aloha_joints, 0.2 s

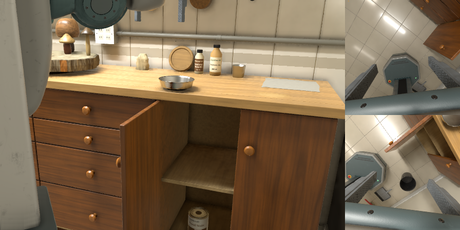R joints 25 108 0 124 -62 101 -148, 340 -498 1185, 0 0 -100, 0 -100 0, 128. L joints 113 6 -87 91 -67 94 -93, 515 -87 1180, 0 0 -100, 0 -100 0, 128. Torso joints 716. Camera -539 -92 1189, 85 -44 -30, -45 -89 2
[1.974, 0.098, -1.518, 1.591, -1.169, 1.648, -1.621, 1.00, 0.428, 1.894, -0.004, 2.157, -1.076, 1.754, -2.580, 1.00, 0.716]

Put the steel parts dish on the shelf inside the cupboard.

[1.974, 0.097, -1.518, 1.591, -1.168, 1.649, -1.620, 1.00, 0.429, 1.893, -0.005, 2.157, -1.075, 1.755, -2.580, 0.88, 0.716]
